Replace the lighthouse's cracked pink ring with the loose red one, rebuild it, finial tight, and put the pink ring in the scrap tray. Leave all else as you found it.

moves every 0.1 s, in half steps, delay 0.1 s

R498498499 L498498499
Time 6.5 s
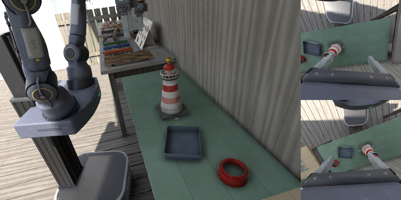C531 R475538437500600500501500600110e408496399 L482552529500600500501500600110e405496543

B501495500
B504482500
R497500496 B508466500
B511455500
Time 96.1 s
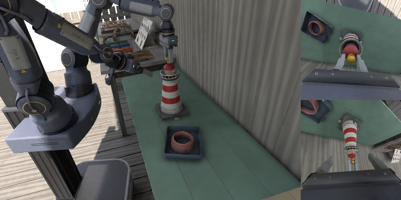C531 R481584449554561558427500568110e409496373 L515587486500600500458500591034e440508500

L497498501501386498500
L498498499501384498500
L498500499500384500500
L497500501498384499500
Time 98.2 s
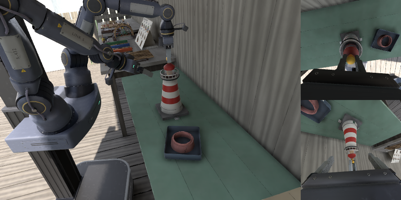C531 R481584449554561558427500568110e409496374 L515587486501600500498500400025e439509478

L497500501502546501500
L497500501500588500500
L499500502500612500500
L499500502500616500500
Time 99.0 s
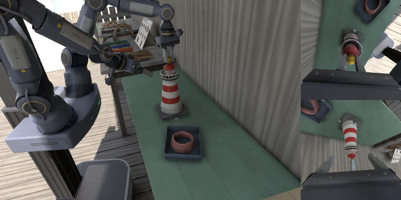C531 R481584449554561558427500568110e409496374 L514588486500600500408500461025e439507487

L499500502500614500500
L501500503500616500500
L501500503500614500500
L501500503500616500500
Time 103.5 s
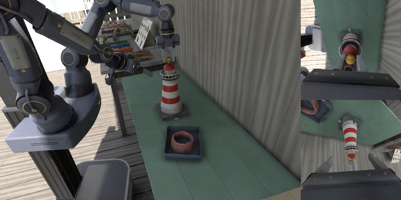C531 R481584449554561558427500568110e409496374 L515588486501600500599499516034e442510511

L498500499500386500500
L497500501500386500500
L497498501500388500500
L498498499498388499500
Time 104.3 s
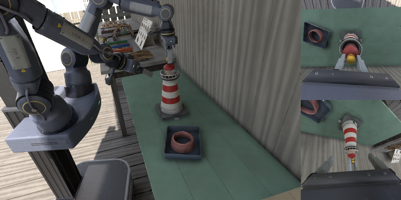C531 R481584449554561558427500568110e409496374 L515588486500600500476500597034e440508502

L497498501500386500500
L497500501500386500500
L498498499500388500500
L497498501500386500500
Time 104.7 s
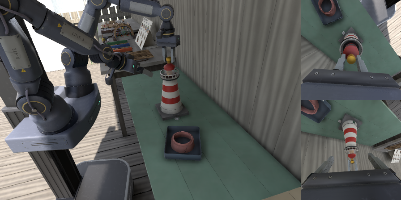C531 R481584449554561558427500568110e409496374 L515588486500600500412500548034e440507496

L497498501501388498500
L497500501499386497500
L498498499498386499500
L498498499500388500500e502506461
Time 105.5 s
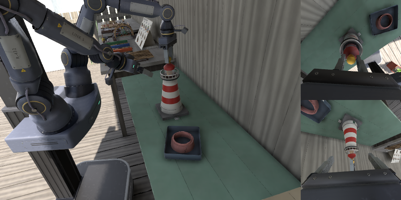C531 R481584449554561558427500568110e409495374 L515588486500600500458500409034e439508483

L498498499501432498500
L497498501500474500500
hold
L499500502500500500466
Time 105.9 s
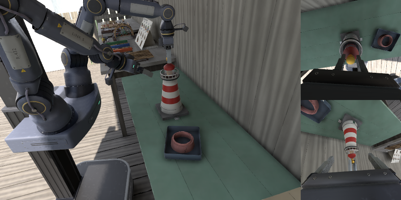C531 R481584449554561558427500568110e409495374 L515588486500600500497500400034e439509477

hold
L497498501
hold
hold
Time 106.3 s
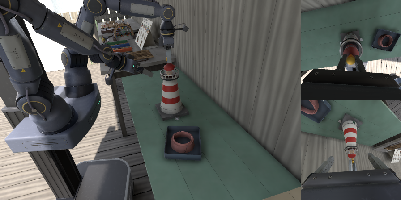C531 R481584449554561558427500568110e409495374 L515588486500600500497500400026e439509477

hold
L497498501500508500500
L497498501500546500500
L497498501500588500500
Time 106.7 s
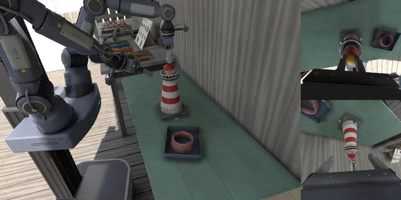C531 R481584449554561558427500568110e409495374 L515588486500600501492501400025e439509477

L497498501500610500500
L497498501500614500500
L496498503500612500500
L498498504500616500500
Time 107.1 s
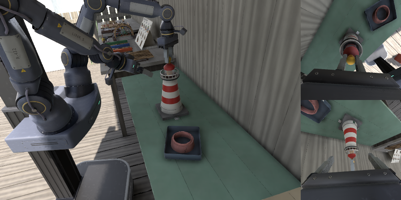C531 R481584449554561558427500568110e409495374 L515588486500600500425501434025e439508483

L498498504500614500500
L498498504500614500500
L500498504502614501500
L500498504502616501500
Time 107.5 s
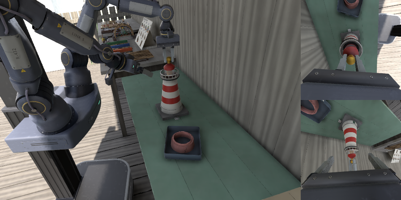C531 R481584449554561558427500568110e409495374 L514588486500600500401500511025e439507490

L501498503500612500500
L501498503500612500500
L503498504502612501500
L503498504503614499500
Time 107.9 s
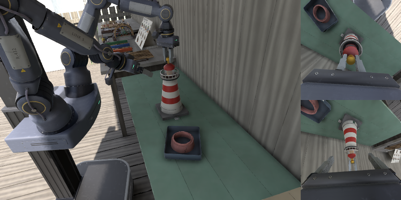C531 R481584449554561558427500568110e409496374 L514588486500600500440500580025e440507497

L504498502501614498500
L504498502501614498500
L504498502501614498500
L504498500501614498500
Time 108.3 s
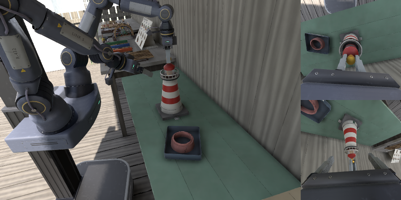C531 R481584449554561558427500568110e409496374 L514588486500600500519500598025e441508503

L503498499501612498500
L503498499501614498500
L503498499501614498500
L503498499501612498500
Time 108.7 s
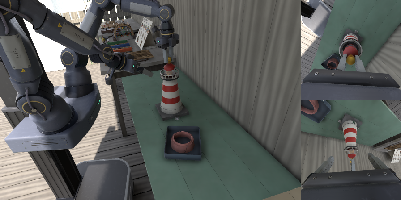C531 R481584449554561558427500568110e409496374 L514588486500600500585500553025e442509508

L502498496500614500500
L502498496500614500500
L501498498500616500500
L499498497500614500500
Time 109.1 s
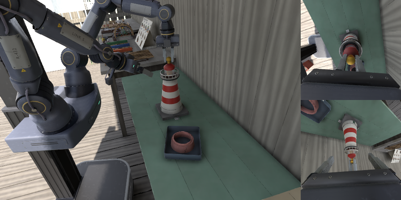C531 R481584449554561558427500568110e409496374 L515588486500600501597500474025e443511512

L499498497500614500500
L499498497500614500500
L499498497500614500500
L498498499500616500500
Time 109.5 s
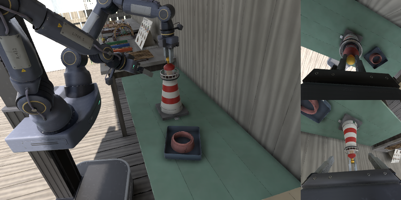C531 R481584449554561558427500568110e409495374 L515588486501600500547500412025e444513517

L498498499500616500500
L497498501502606501500
L497498501502568501500
hold
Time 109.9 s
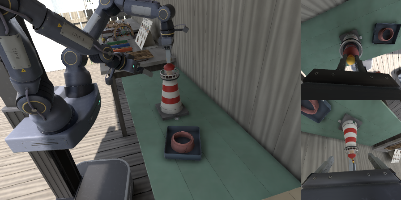C531 R481584449554561558427500568110e409495374 L515588486501600500472500404025e445516521

hold
L497498501500500500500
hold
hold
L497498501500500500510
L497498501500500500509
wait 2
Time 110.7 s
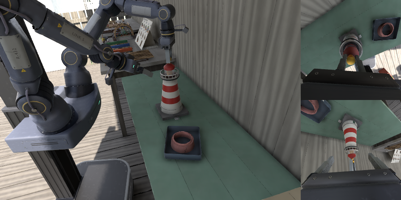C531 R481584449554561558427500568110e409495374 L515588486501600500467500406026e445516521

hold
hold
L498498499500492500500
L498498499500454500500
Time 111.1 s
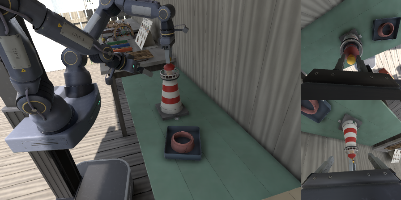C531 R481584449554561558427500568110e409495374 L515588486500600500468500405034e445516521

L498498499500414500500
L498498499500392500500
L497498501500388500500
L496498500500386500500
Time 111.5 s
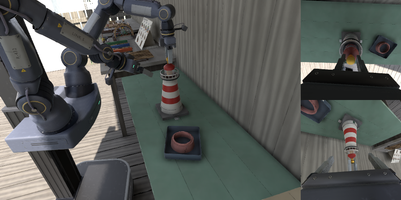C531 R481584449554561558427500568110e409495374 L515588486500600500529500404034e445515519

L496498500500386500500
L498498499500386500500
L498498499500386500500
L498500499500386500500
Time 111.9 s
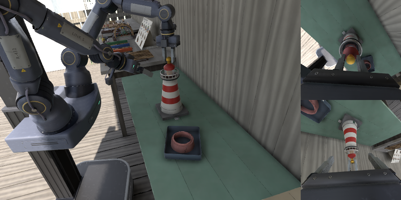C531 R481584449554561558427500568110e409495374 L515588486500600500589500455034e443512514

L498500499500384500500
L498498499501384498500
L497498501501386498500
L497498501500386500500
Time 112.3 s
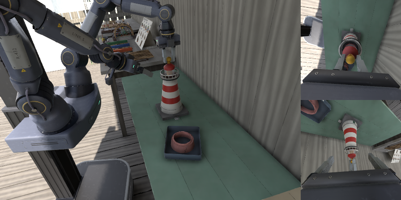C531 R481584449554561558427500568110e409495374 L515588486501600501593499536034e442510510

L497498501498386499500
L498498499498386499500
L498498499500386500500
L498498499500384500500
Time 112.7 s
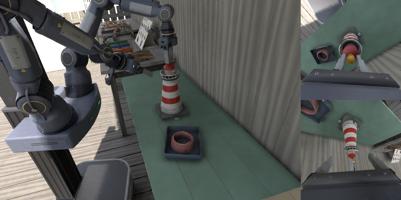C531 R481584449554561558427500568110e409495374 L515588486501600500537500593034e441508505

L497500501500386500500
L497500501498384499500
L497498501498384499500
L497498501500386500500
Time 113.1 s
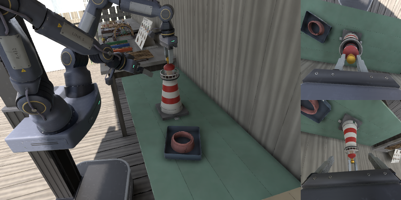C531 R481584449554561558427500568110e409495374 L515588486501600500457500590034e440507500

L498498499500386500500e499500463
L498498499500386500500
L498498499500386500500
L497500501500386500500
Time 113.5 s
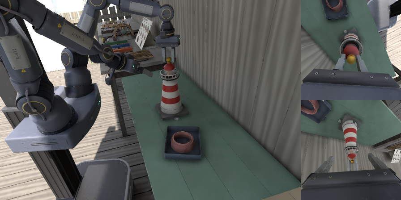C531 R481584449554561558427500568110e409496374 L515588486500600500404500529034e439507493

L497498501500388500500
L497498501500386500500
L498498499501384498500
L498500499501388498500
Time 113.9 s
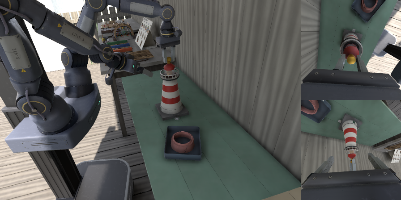C531 R481584449554561558427500568110e409496374 L515588486500600500414500450034e439507487

L497500501498386499500
L497498501498386499500
L497498501500392500500e502512456
L497500501500434500500
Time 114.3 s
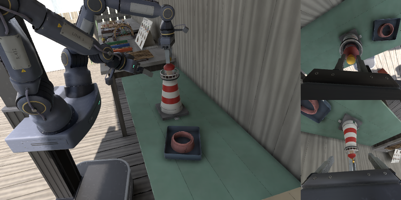C531 R481584449554561558427500568110e409496374 L515588486500600500478500402034e439508480

L498498499501474498500
L497498501
L499498502500502500466
hold
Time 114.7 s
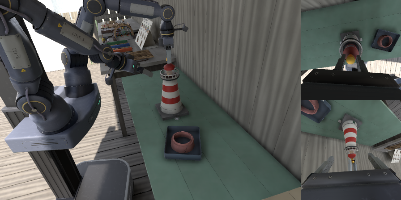C531 R481584449554561558427500568110e409495374 L515588486501600500498500400034e439509476

hold
L496498498500500500500
L497498501500508500500
L497498501500546500500
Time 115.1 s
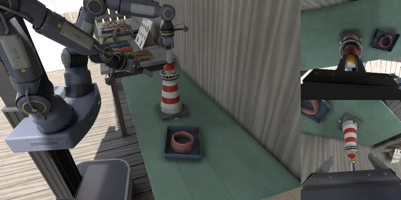C531 R481584449554561558427500568110e409495374 L515588486500600500497500400025e439510476

L497498501502586501500
L497498501502610501500
L497498501500614500500
L496498503500614500500
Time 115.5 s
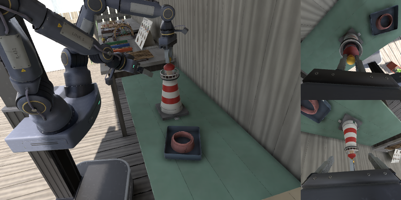C531 R481584449554561558427500568110e409495374 L515588486500600500440500420025e439508481

L498498504500614500500
L498498504500612500500
L498498504500612500500
L500498504500614500500
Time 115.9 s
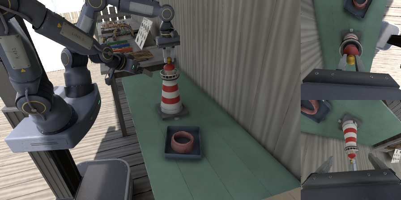C531 R481584449554561558427500568110e409495374 L514588486500600500401500490025e439507488

L500498504500614500500
L500498504500614500500
L503498504500614500500
L503498504500614500500
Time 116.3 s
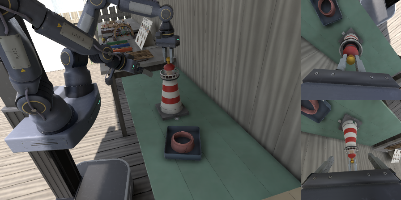C531 R481584449554561558427500568110e409495374 L514588486500600500425500566025e440507494

L503498504501614498500
L504498502501612498500
L504498502501616498500
L504498502501616498500
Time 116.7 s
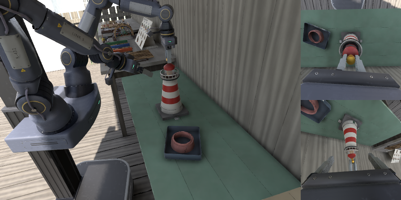C531 R481584449554561558427500568110e409495374 L514588486500600500497500600025e440507501

L504498500501614498500
L504498500501612498500
L503498499501616498500
L503498499499614497500
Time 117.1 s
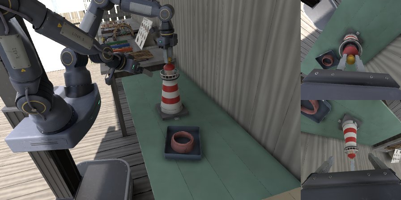C531 R481584449554561558427500568110e409495374 L514588486500600501572500570025e441509506

L503498499498614499500
L502498496500614500500
L502498496500614500500
L502498496500616500500
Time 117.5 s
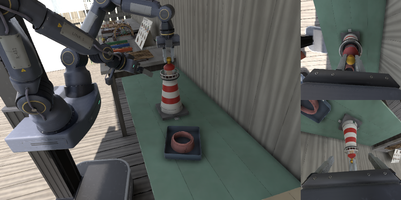C531 R481584449554561558427500568110e409495374 L514588487500600501600500495025e442510511

L499498497498616499500
L499498497500614500500
L499498497500614500500
L499498497500614500500
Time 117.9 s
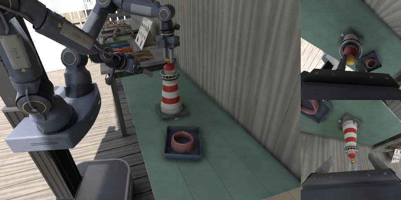C531 R481584449554561558427500568110e409495374 L515588486501600501564500424025e444512515

L496498498500616500500
L496498498500618500500
L497498501500608500500
L497498501500572500500
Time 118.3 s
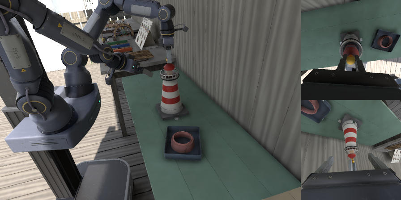C531 R481584449554561558427500568110e409495374 L515588486501600500488500401025e445515519

L497498501500528500500
hold
hold
L497498501502502501520
hold
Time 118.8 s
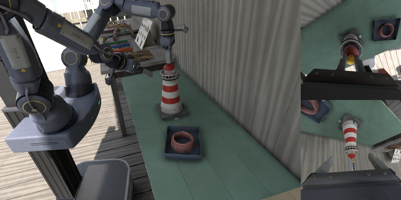C531 R481584449554561558427500568110e409495374 L515588486501600500468500405025e445516521

hold
L497498501500502500500
hold
hold
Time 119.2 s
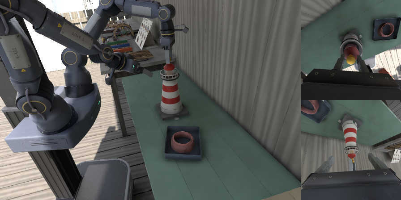C531 R481584449554561558427500568110e409495374 L515588486500600500467500405044e445516521

L498498499500498500505
L498484499500484500500
L496466500500470500512
L484444501500462500500
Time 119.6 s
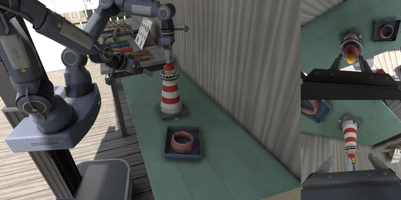C531 R481584449554561558427500568110e409495374 L515586486500600500474500403057e445516521

L468434501500460500509
L439448505500460500500
L413470507500462500508
L399484509500462500500
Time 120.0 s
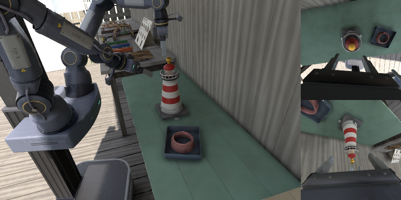C531 R481584449554561558427500568110e409495374 L506575487500600500503500400078e438509521

L397488508500462500507
L402490506500460500500
L411490506500460500504
L430490505499462502500
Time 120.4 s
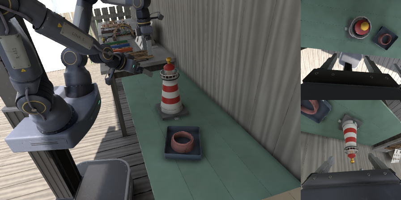C531 R481584449554561558427500568110e409495374 L486573489501600500531500405090e419500524

L452494502499464502500
L476496503500476500500
L491498500
hold
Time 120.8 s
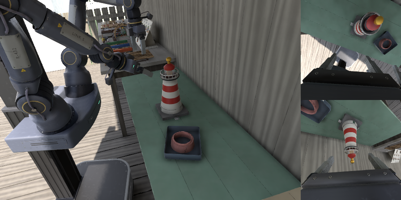C531 R481584449554561558427500568110e409495374 L477572490501600500550499414090e409497525

L498500499
hold
hold
hold
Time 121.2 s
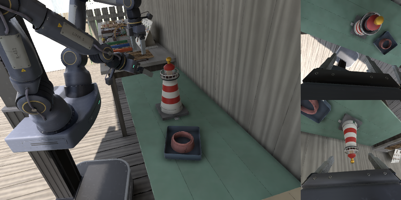C531 R481584449554561558427500568110e409495374 L477572489501600500550500413090e409497525

hold
hold
hold
hold
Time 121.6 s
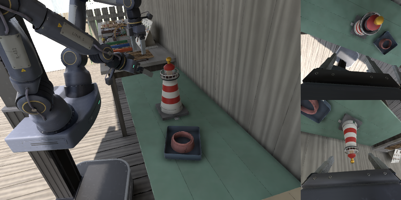C531 R481584449554561558427500568110e409495374 L477572490501600500550500413090e409497525

done
